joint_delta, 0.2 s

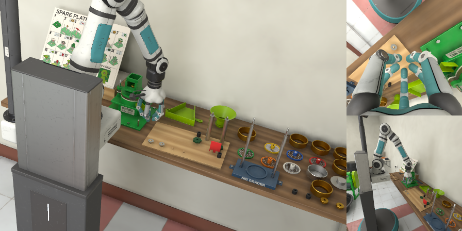R joints 26 9 138 0 32 -27, 368 -151 118, 0 0 -100, 100 0 0, 24, tips 0 -22 145, 19 -6 144, 11 15 144, -11 16 144, -19 -6 144. Torso joints 703. Base. Camera -1106 -655 1119, 82 22 -53, 34 -93 13

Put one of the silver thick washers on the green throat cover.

R550537519500443455510t500497502i504499502m503505502r497504502l495499502 B500500500
